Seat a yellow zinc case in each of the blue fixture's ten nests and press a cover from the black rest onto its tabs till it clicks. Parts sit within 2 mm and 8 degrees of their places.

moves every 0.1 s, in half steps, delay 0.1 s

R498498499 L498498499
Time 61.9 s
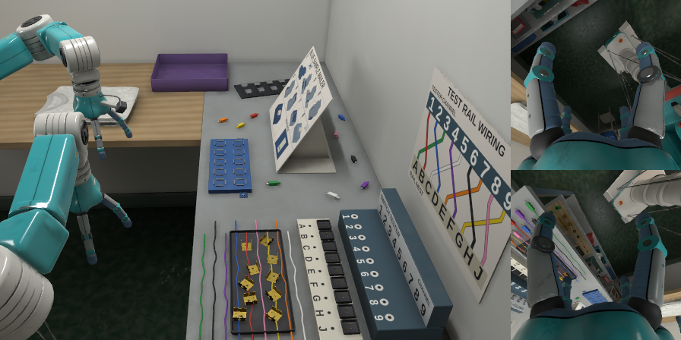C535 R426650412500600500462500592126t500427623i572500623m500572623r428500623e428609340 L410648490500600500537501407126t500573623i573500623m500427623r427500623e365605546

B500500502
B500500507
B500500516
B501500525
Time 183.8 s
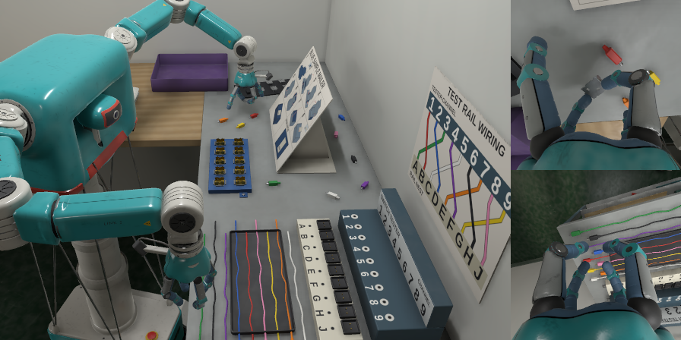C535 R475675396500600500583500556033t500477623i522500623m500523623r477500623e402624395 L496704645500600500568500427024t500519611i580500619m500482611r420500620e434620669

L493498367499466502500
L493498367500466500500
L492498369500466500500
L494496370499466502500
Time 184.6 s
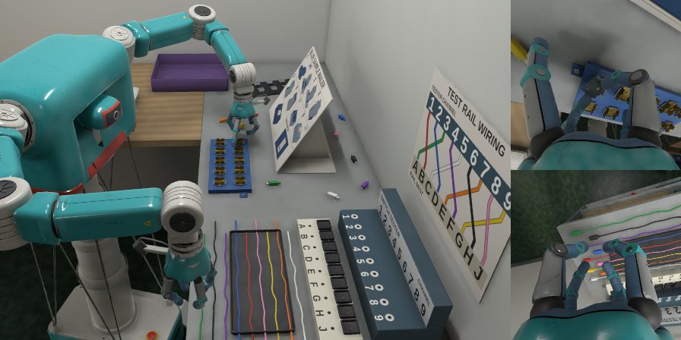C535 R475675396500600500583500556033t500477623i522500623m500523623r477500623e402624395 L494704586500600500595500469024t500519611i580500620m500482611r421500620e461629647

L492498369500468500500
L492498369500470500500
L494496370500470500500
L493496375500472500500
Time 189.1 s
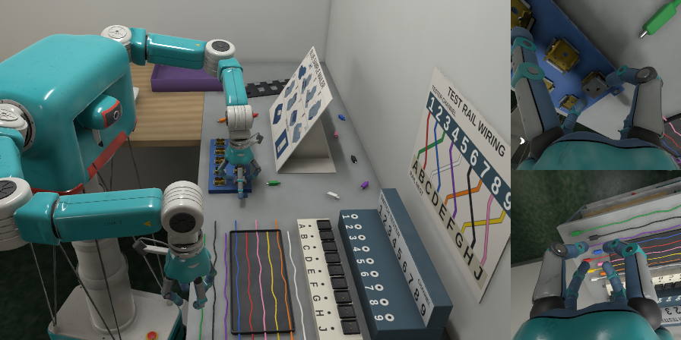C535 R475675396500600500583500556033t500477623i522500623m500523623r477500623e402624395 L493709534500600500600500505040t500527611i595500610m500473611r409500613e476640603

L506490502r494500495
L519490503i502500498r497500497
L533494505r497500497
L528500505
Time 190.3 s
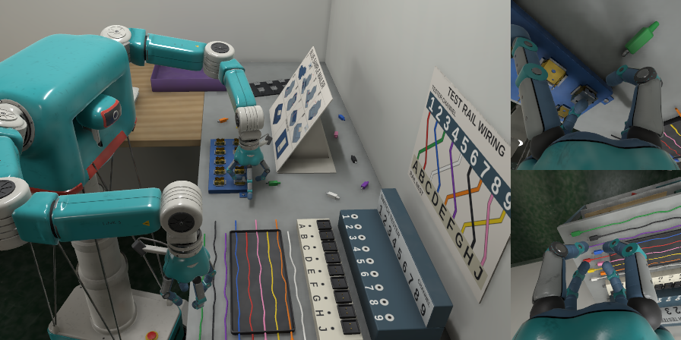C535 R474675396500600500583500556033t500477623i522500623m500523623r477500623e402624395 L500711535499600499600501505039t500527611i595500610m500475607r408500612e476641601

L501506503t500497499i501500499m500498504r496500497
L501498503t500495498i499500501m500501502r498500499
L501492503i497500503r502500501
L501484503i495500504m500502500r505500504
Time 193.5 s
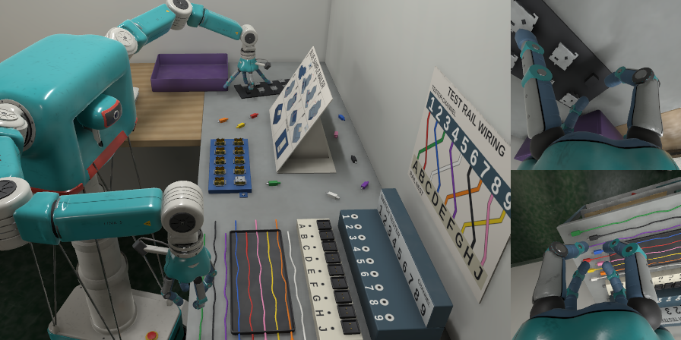C535 R475675396500600500583500556033t500477623i522500623m500523623r477500623e402624395 L498707693500600500528500404036t500525611i590500614m500475611r404500609e434626670

L499506504
hold
hold
hold
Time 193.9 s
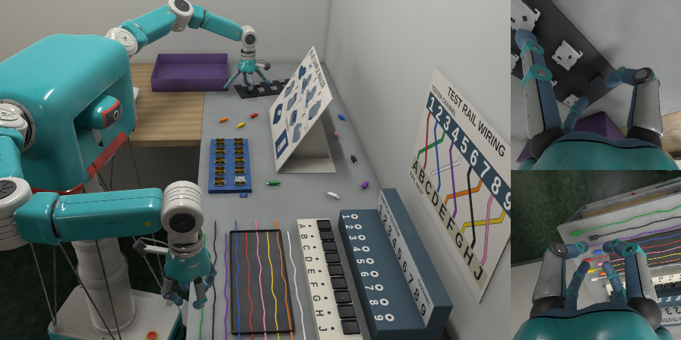C535 R475675396500600500583500556033t500477623i522500623m500523623r477500623e402624395 L498708693500600500528500404036t500525611i590500614m500475611r404500609e435627670

hold
L497502501
L497508501
L498516499
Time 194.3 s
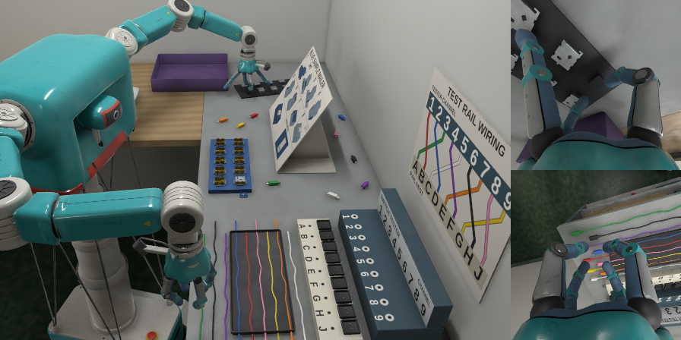C535 R475675396500600500583500556033t500477623i522500623m500523623r477500623e402624395 L497709693500600500528500404036t500525611i590500614m500475611r404500609e435627670

L500520500
L499518502
L497512501
hold
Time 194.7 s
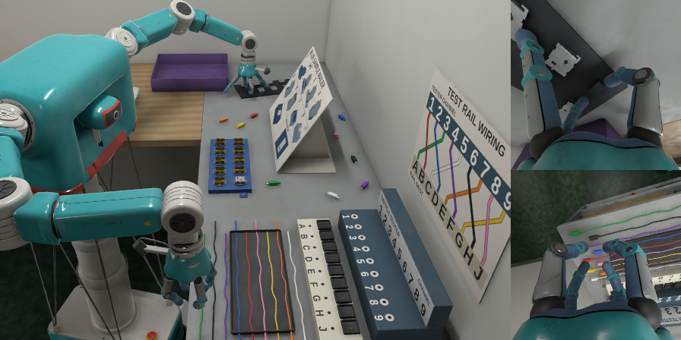C535 R475675396500600500583500556033t500477623i522500623m500523623r477500623e402624395 L498713693500600500528500404036t500525611i590500614m500475611r404500609e436630670

L498500499
L500498500
hold
Lt500496500i506500495m500505500
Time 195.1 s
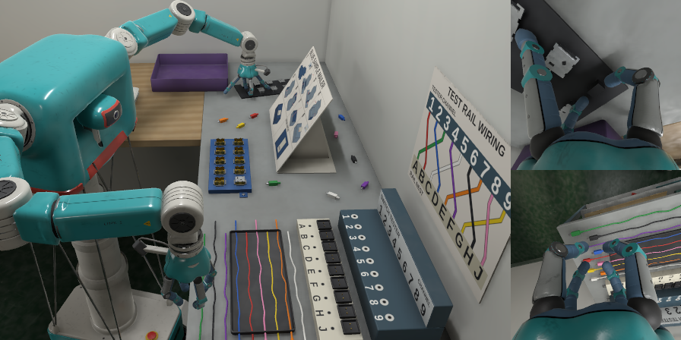C535 R475675396500600500583500556033t500477623i522500623m500523623r477500623e402624395 L498714693500600500528500404036t500525611i590500614m500475611r404500609e436630670

Lt500488500m500512500
Lm500512500
Lt500495500m500503499
Lt500501497i501500499m500504496r501500501
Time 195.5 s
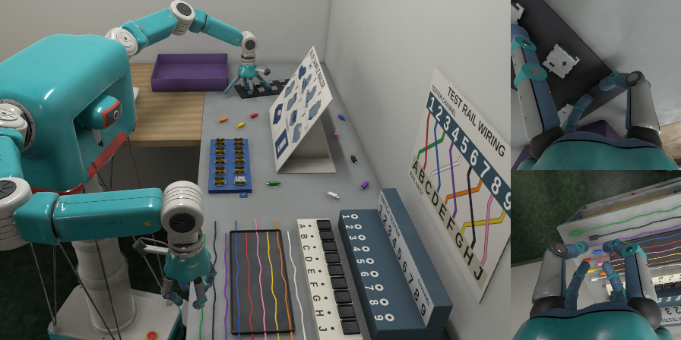C535 R475675396500600500583500556033t500477623i522500623m500523623r477500623e402624395 L498714693500600500528500404019t500516612i595500609m500484612r404500609e436630670

Lt500497495i498500502m500509492r505500504
Lt500496495i495500504m500510493
Lt500497498i495500504m500505497r505500504
L498498499t500495498i496500503m500507497r505500504
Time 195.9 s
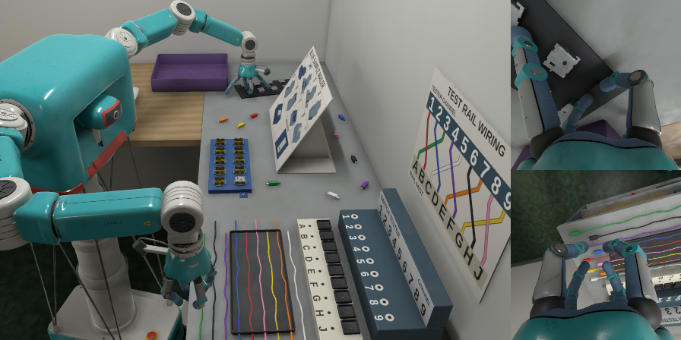C535 R475675396500600500583500556033t500477623i522500623m500523623r477500623e402624395 L498714693500600500528500404018t500516610i591500613m500485610r408500612e436630670

L497498486i496500503m500508496r505500504
L496498473t500494497i495500503m500509495r506500504
L495498458t500494497i495500503m500511494r505500503
L494500445t500493496i495500503m500512493r504500503
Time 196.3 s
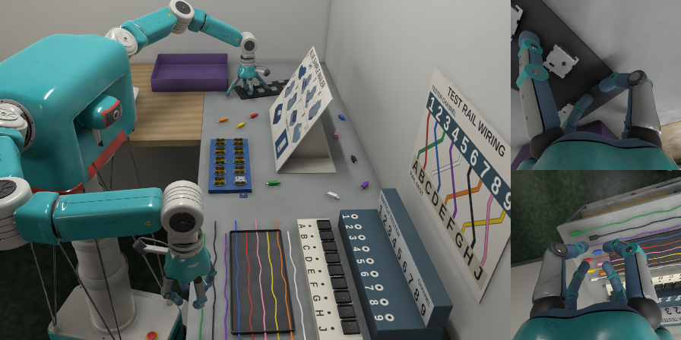C535 R475675396500600500583500556033t500477623i522500623m500523623r477500623e402624395 L497713688500600501528500404018t500516610i586500617m500484610r415500617e434628670

L492500441i494500503m500513492r505500503
L487500441t500492495i494500503m500515491
L479500442i494500503r502500501
L471500447i495500502r502500501
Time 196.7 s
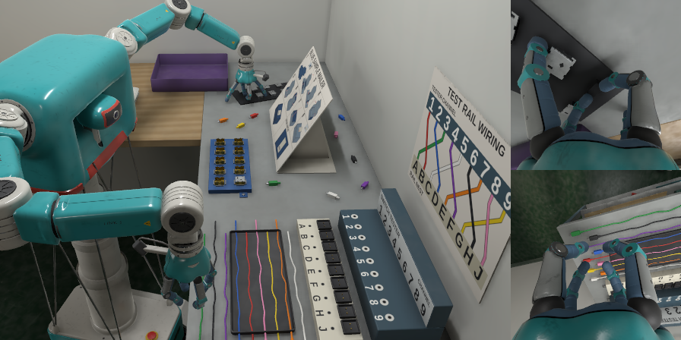C535 R475675396500600500583500556033t500477623i522500623m500523623r477500623e402624395 L495713677500600501529501404018t500515610i579500620m500484611r419500620e431624671

L461500454
L453500463499502502500
L447500471i499500501m500515490r502500501
L444500476
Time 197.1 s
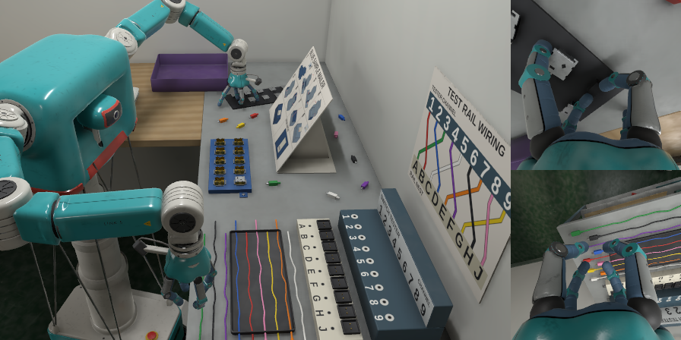C535 R475675396500600500583500556033t500477623i522500623m500523623r477500623e402624395 L486713668500600500528500404018t500516611i576500621m500484611r421500620e426619673

L441500480
L443502481
L442502482
L440502481r502500501
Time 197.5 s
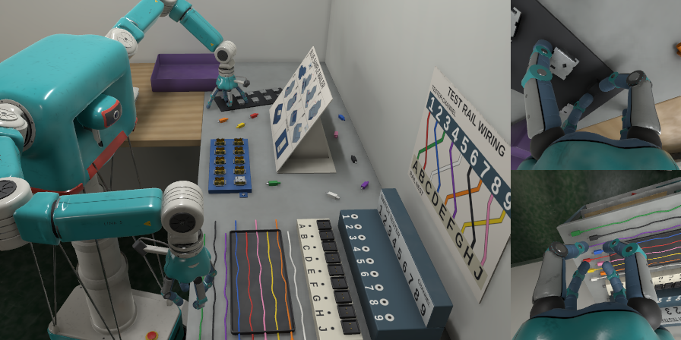C535 R475675396500600500583500556033t500477623i522500623m500523623r477500623e402624395 L475713664501600500528500404018t500516611i576500621m500485611r422500621e419613674

L440502481
L440502481
L440502481
L440502481
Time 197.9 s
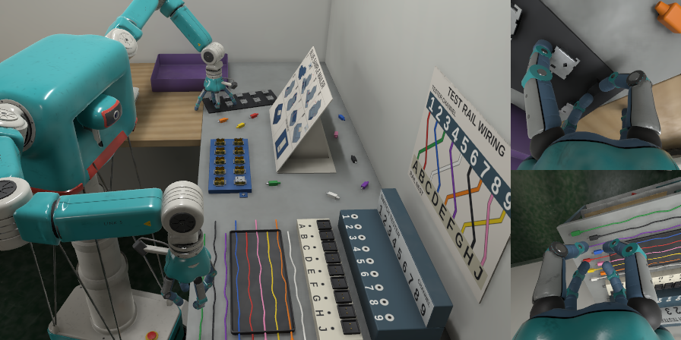C535 R475675396500600500583500556033t500477623i522500623m500523623r477500623e402624395 L463713660501600500528500404018t500516611i576500621m500485611r423500622e414608674

L439502480
L440502481
L440502481
L448502484e478490500
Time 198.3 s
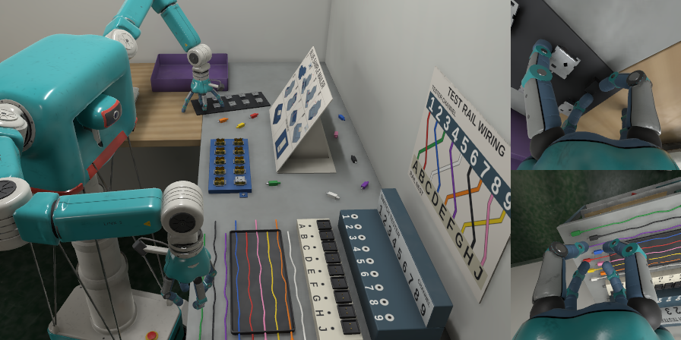C535 R475675396500600500583500556033t500477623i522500623m500523623r477500623e402624395 L451713655501600500528500404018t500516611i577500621m500485611r423500622e409603673

L460502488
L474502492
L483502496
hold
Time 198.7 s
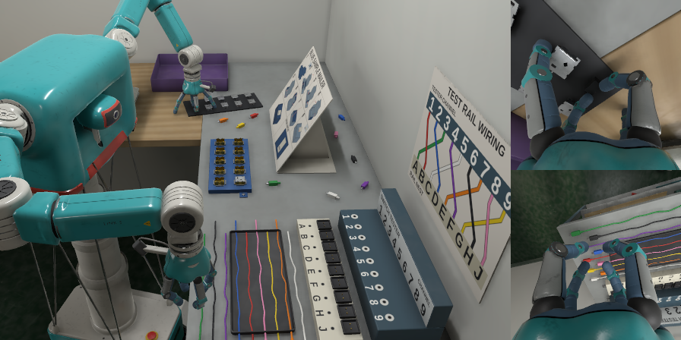C535 R475675396500600500583500556033t500477623i522500623m500523623r477500623e402624395 L446713653501600500528500404018t500516611i577500621m500485611r423500622e406602673

hold
hold
hold
L497498501500500500500
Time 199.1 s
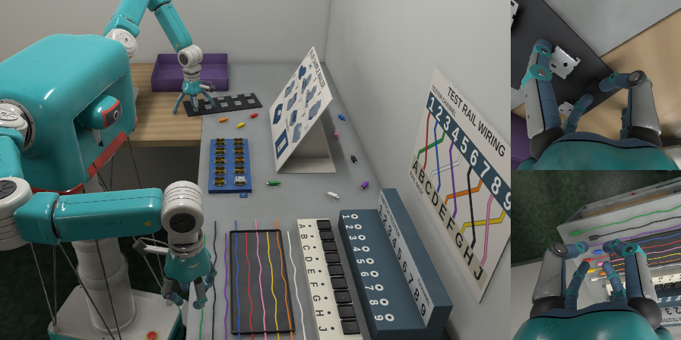C535 R475675396500600500583500556033t500477623i522500623m500523623r477500623e402624395 L446713653501600500528500404018t500516611i577500621m500485611r423500622e406602673

hold
hold
hold
hold
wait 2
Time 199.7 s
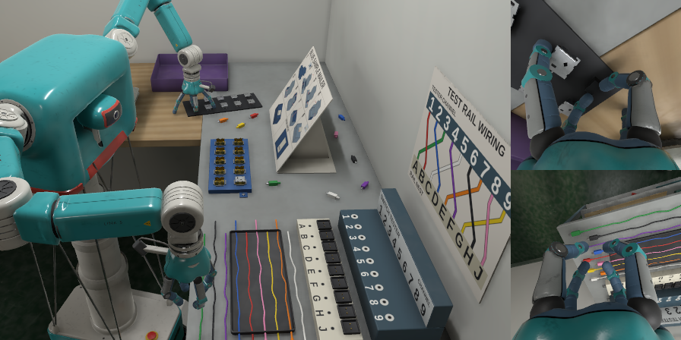C535 R475675396500600500583500556033t500477623i522500623m500523623r477500623e402624395 L446713653501600500528500404018t500516611i577500621m500485611r423500622e406602673

hold
Lt500494496m500510494
Lt500498499i499500500m500503499
Lt500501500i500500501m500499500
Lt500503500i501500500m500498500
L500498500t500504500i499500500m500496500
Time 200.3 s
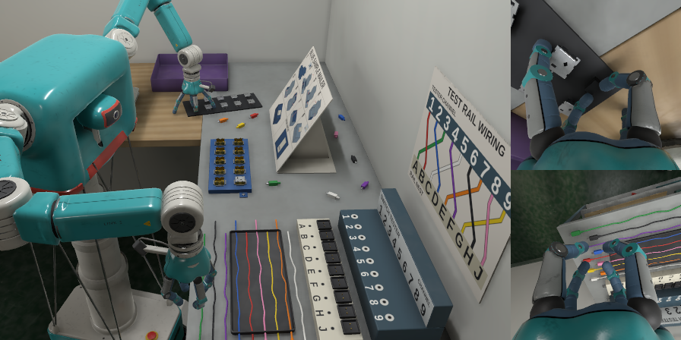C535 R475675396500600500583500556033t500477623i522500623m500523623r477500623e402624395 L446713653501600500528500404019t500517611i578500621m500484611r423500622e406602673

Lt500505500i501500499m500494500r499500499
Lt500506500i508500495m500492500r490500494
Li517500489r488500493
Li514500491r487500492
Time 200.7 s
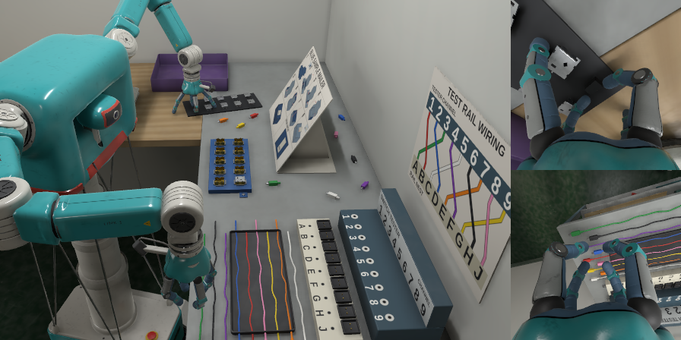C535 R475675396500600500583500556033t500477623i522500623m500523623r477500623e402624395 L446713653501600500528500404033t500523611i585500617m500477611r416500618e406602673

Li510500493r490500493
L497494501i505500496r492500494
L497486501
L501474503499498502500i502500498r497500497
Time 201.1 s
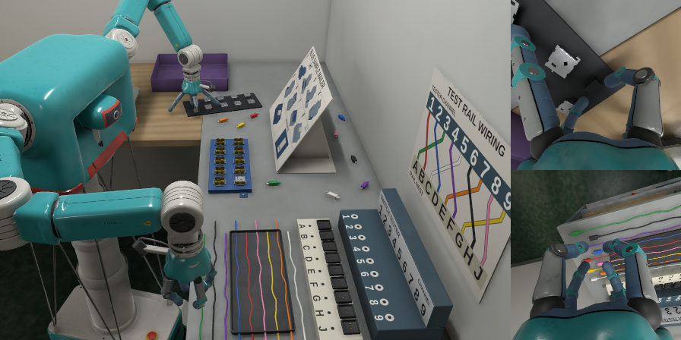C535 R475675396500600500583500556033t500477623i522500623m500523623r477500623e402624395 L446712653501600500528500404036t500524611i595500610m500475611r405500610e405601673

L522464507499496502500
L545464511500492500500r499500499
L559480513500492500500r497500497
L559498513500494500500
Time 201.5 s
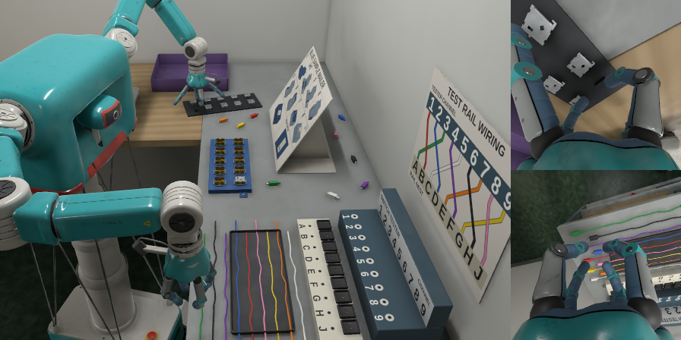C535 R475675396500600500583500556033t500477623i522500623m500523623r477500623e402624395 L454706655500600500532500405036t500524611i596500608m500475611r406500611e406601673

L537508510
L515510506
hold
hold
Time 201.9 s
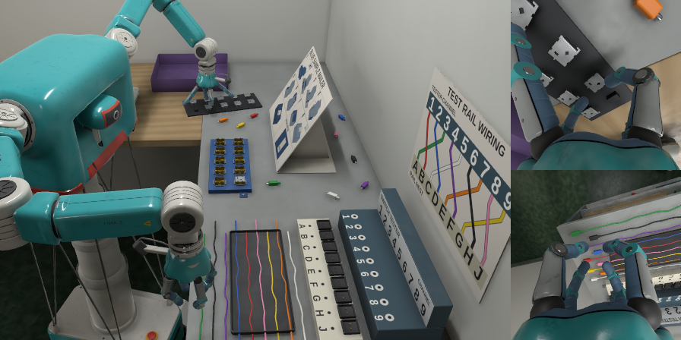C535 R475675396500600500583500556033t500477623i522500623m500523623r477500623e402624395 L460708657500600500534500406036t500524611i596500608m500475611r406500610e410604674

hold
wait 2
L496504499500496500500
L493510500500494500500
L493510500
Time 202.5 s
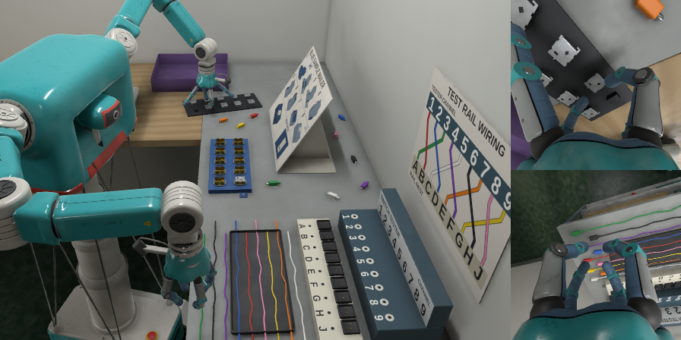C535 R475675396500600500583500556033t500477623i522500623m500523623r477500623e402624395 L459709657500600500535500406036t500524611i596500608m500475611r406500610e410605674

L494506501
hold
hold
hold
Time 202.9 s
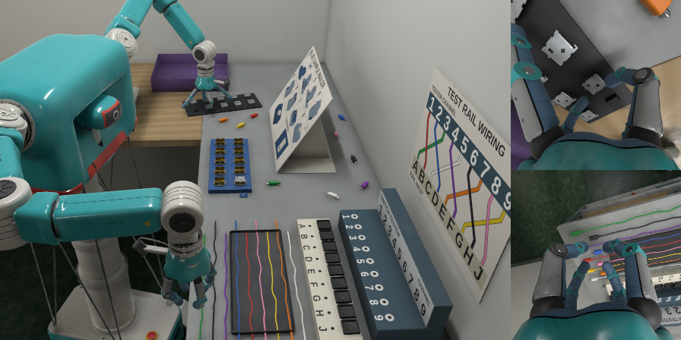C535 R475675396500600500583500556033t500477623i522500623m500523623r477500623e402624395 L459710657500600500536500407036t500524611i596500608m500475611r406500610e410605674

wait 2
L499504502
L499512502
L497512501
L498508499
hold
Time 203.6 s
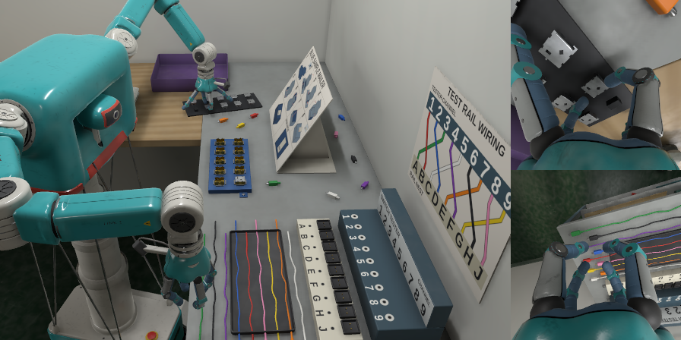C535 R475675396500600500583500556033t500477623i522500623m500523623r477500623e402624395 L458713657500600500536500407036t500524611i596500608m500475611r406500610e412606674

hold
L499498502
hold
Lt500496500m500504500r498500498
Lt500495500m500505500
hold
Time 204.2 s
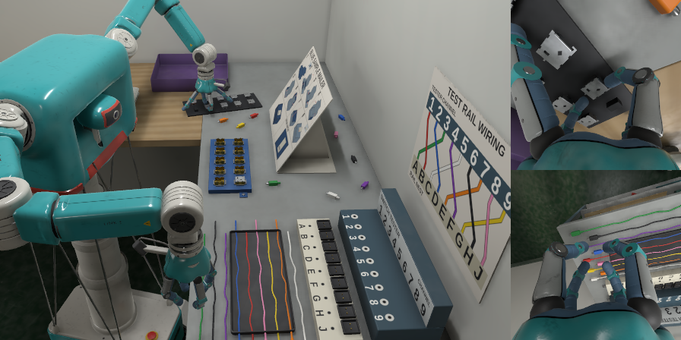C535 R475675396500600500583500556033t500477623i522500623m500523623r477500623e402624395 L458713657500600500536500407032t500522611i596500608m500477611r406500611e412607674

Lt500497500m500505500
Lt500497500m500505500
Lt500501500m500502500
Lt500500499i499500501m500503498r498500498
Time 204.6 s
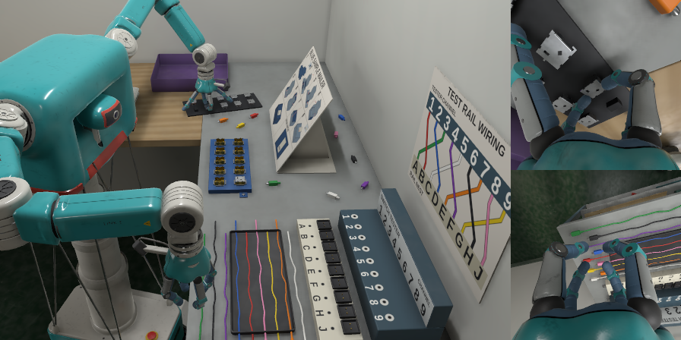C535 R475675396500600500583500556033t500477623i522500623m500523623r477500623e402624395 L458713657500600500536500407025t500519611i596500608m500481612r407500611e412606674

Lt500498498i495500504m500505497r501500501
L500496500m500504497r503500502
L500484500t500496499i495500504m500505498r504500503
L499470497500498500500i495500504r504500503
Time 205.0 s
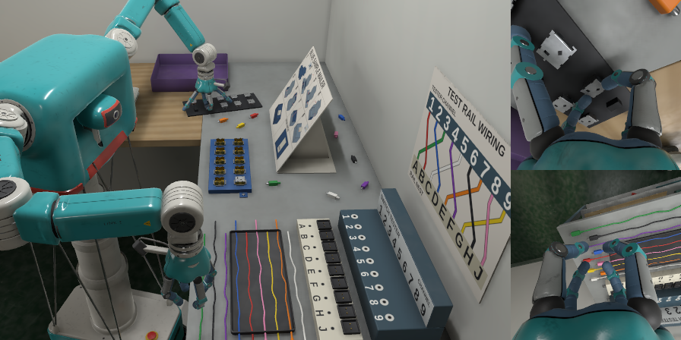C535 R475675396500600500583500556033t500477623i522500623m500523623r477500623e402624395 L459713657500600500536500407024t500520610i592500612m500482610r409500613e411606674

L501460477500488500500t500497499i495500504m500504499r505500504
L505456453500476500500t500498499i494500504m500503499r503500502
L511470420500470500500m500503498r500500499
L515488392500468500500i498500501r497500498
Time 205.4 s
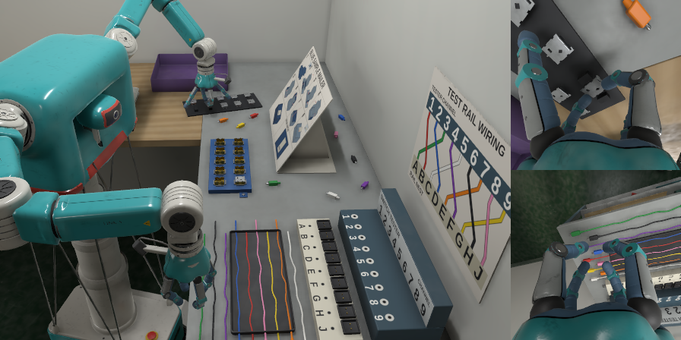C535 R475675396500600500583500556033t500477623i522500623m500523623r477500623e402624395 L460704650500600500548500412024t500519611i586500616m500482611r414500617e411605674

L518496377500466500500
L517498374500464500500
L516498373500462500500
L516498373498460499500t500497498i501500500m500504498e601560465
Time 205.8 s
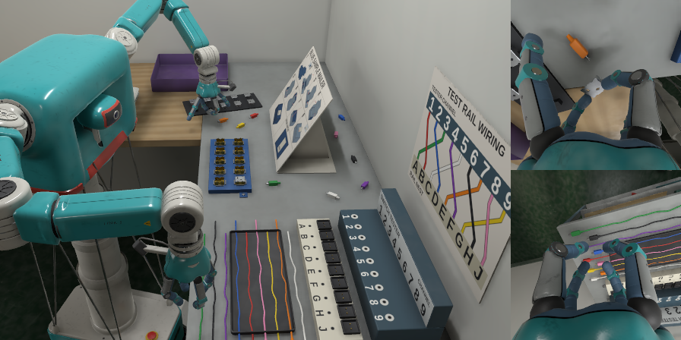C535 R475675396500600500583500556033t500477623i522500623m500523623r477500623e402624395 L464704622500600500568500427024t500519611i585500617m500482611r411500615e428617672

L517498374498460499500i500500501m500505498
L517496374499460502500i498500501r501500500
L516498373499460502500t500496498i499500500m500506497r502500501
L517498374500460500500
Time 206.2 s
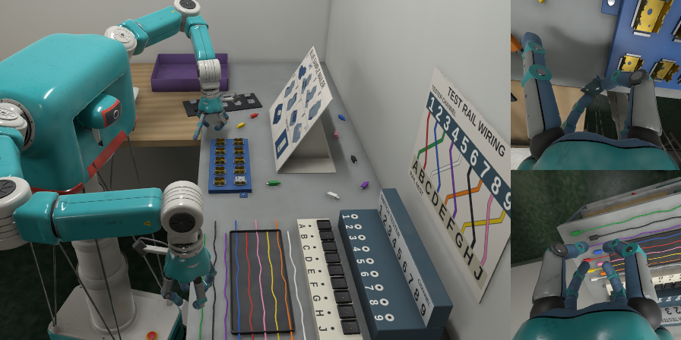C535 R475675396500600500583500556033t500477623i522500623m500523623r477500623e402624395 L468704598500600500585500447024t500519611i585500617m500482611r411500614e446627663

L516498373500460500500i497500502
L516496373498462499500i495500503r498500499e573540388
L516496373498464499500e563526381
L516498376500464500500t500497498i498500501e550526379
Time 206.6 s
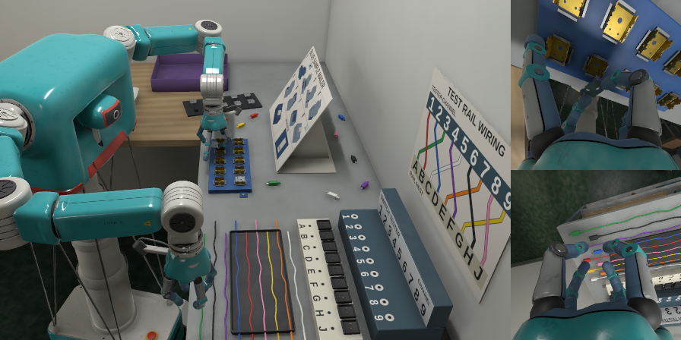C535 R475675396500600500583500556033t500477623i522500623m500523623r477500623e402624395 L473704570500600500597500475024t500519611i582500619m500482611r416500618e465639641

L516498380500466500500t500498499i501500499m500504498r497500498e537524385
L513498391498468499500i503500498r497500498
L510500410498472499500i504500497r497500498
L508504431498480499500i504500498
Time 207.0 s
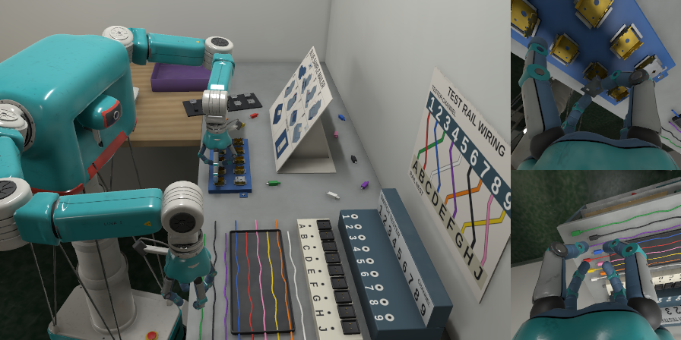C535 R475675396500600500583500556033t500477623i522500623m500523623r477500623e402624395 L477704541500600500600500503024t500519611i582500619m500482611r412500615e474644611

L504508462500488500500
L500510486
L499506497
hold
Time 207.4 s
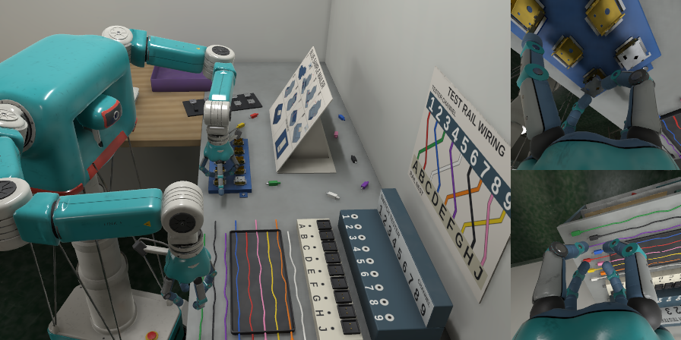C535 R475675396500600500583500556033t500477623i522500623m500523623r477500623e402624395 L478707533500600500599500511024t500519611i585500617m500482611r411500614e475646605

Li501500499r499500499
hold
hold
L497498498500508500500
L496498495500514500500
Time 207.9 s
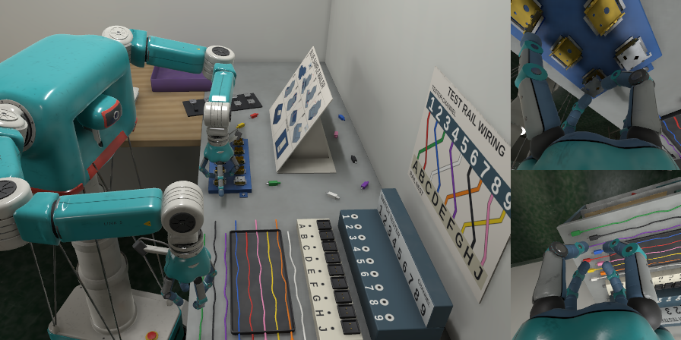C535 R475675396500600500583500556033t500477623i522500623m500523623r477500623e402624395 L478707533500600500599500511024t500519611i586500616m500482611r412500615e475646605

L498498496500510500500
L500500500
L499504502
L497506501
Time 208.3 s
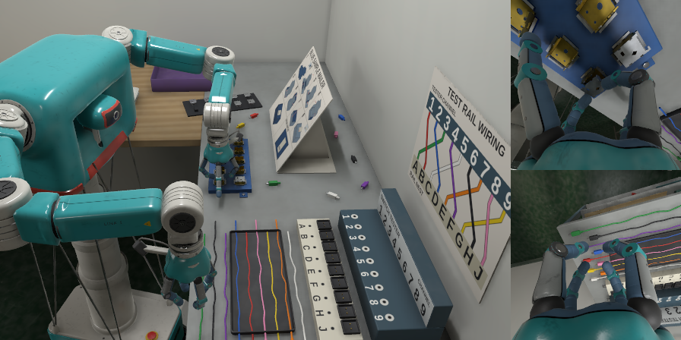C535 R475675396500600500583500556033t500477623i522500623m500523623r477500623e402624395 L478707532500600500600500504024t500519611i586500616m500482611r412500616e475646604

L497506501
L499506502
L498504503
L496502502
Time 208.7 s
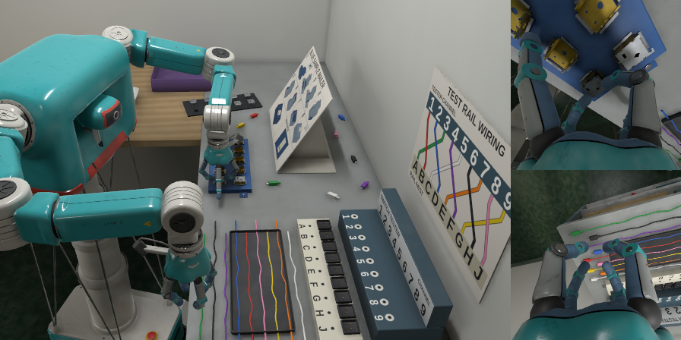C535 R475675396500600500583500556033t500477623i522500623m500523623r477500623e402624395 L478709533500600500600500504024t500519611i586500616m500482611r412500616e474647604

hold
L497500501
L497500501
Lt500497498
Li498500501m500505498r498500498
Lt500496498i497500502r499500499
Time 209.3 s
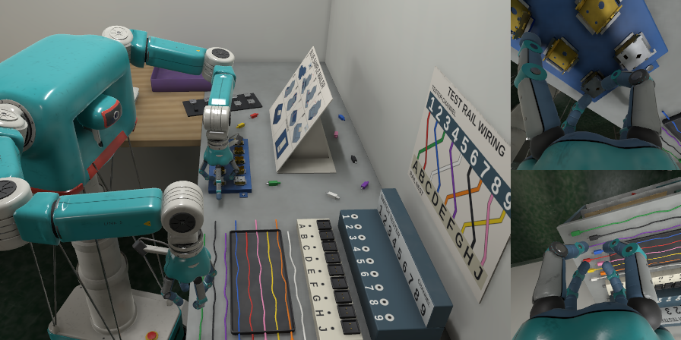C535 R475675396500600500583500556033t500477623i522500623m500523623r477500623e402624395 L478709533500600500600500504024t500519611i586500616m500482611r412500616e474647604

Lt500497499m500504498r499500499
Lt500499499i501500500m500501499r498500499
L497498501t500501500i502500499m500499500
Lt500502500m500498500
Lt500504500m500496500r499500499
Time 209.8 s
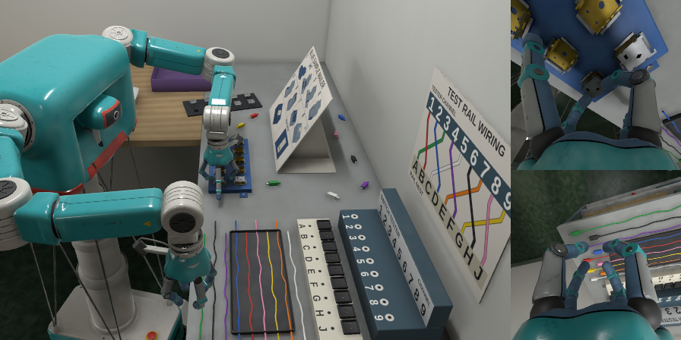C535 R475675396500600500583500556033t500477623i522500623m500523623r477500623e402624395 L478709533500600500600500504025t500520611i586500617m500482611r413500616e474647604

Lt500505500m500495500
Lt500505500i505500496m500493500r496500497
Li508500494r493500495
Li508500494r493500495
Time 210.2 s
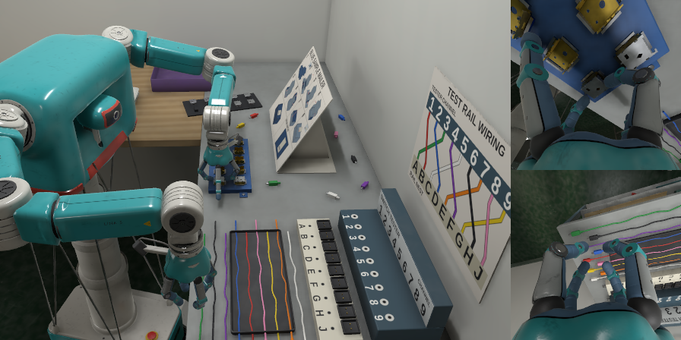C535 R475675396500600500583500556033t500477623i522500623m500523623r477500623e402624395 L478710533500600500600500504036t500525611i588500615m500476611r410500614e474647604

Li506500495
Lr497500497
L496494499
L492490502
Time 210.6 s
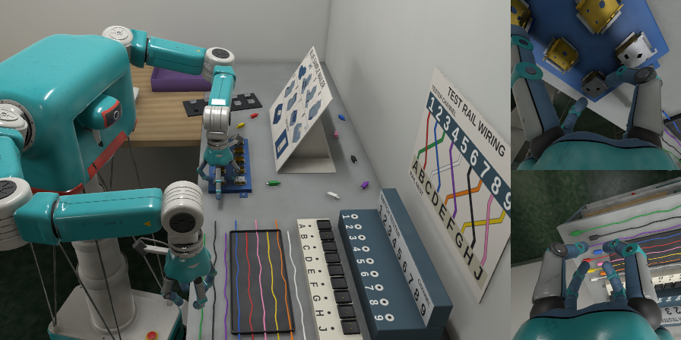C535 R475675396500600500583500556033t500477623i522500623m500523623r477500623e402624395 L478710533500600500600500504040t500526611i595500609m500473611r405500610e474647604

L479490503
L468494505
L471502504i501500500
L482510502
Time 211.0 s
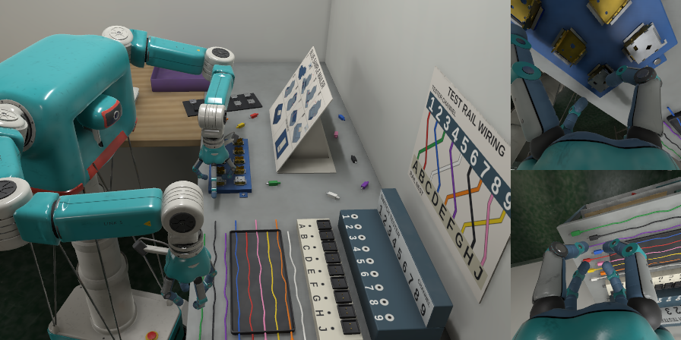C535 R475675396500600500583500556033t500477623i522500623m500523623r477500623e402624395 L473708533500600500600500504040t500526611i596500609m500473611r404500609e474647605

L491518499
L494524501
L494524501t500501503
L492518502501500503500t500502504
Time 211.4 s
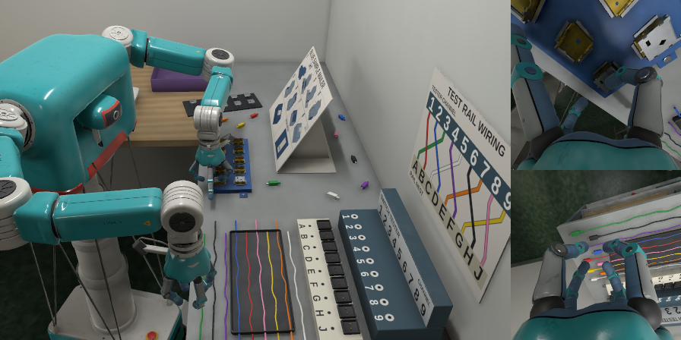C535 R475675396500600500583500556033t500477623i522500623m500523623r477500623e402624395 L472711533502600500600498505038t500525607i596500608m500473611r404500609e474649605

hold
Lt500503506
Lt500500506m500502500
L492508502t500502504i499500501m500503499r501500501
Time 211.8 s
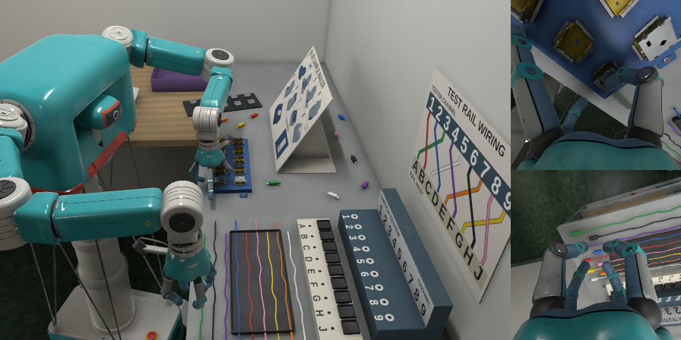C535 R475675396500600500583500556033t500477623i522500623m500523623r477500623e402624395 L472711533503600500600497505038t500525607i596500608m500474611r404500609e474649605

L492500502t500500503i496500504m500506498r504500503
L494494501t500499502i495500504r505500504
L496486502t500498501i495500504m500504498r505500504
L497480508t500499502i503500497m500497502r497500497
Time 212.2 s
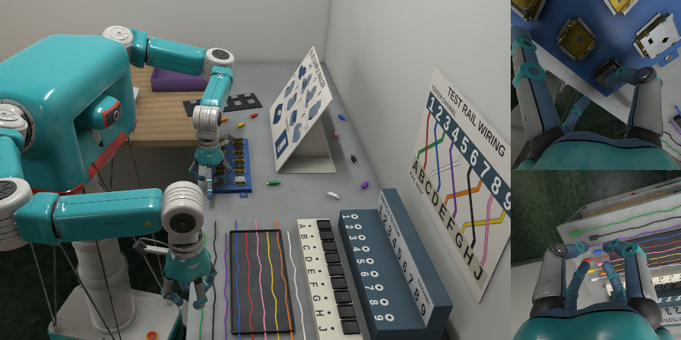C535 R475675396500600500583500556033t500477623i522500623m500523623r477500623e402624395 L472709533500600500600500505032t500525610i592500612m500479609r408500612e474648605

L499478516500502500500m500496502
L501482542500512500500r496500497
L501488570500522500500r498500498
L500494597500528500500r499500500
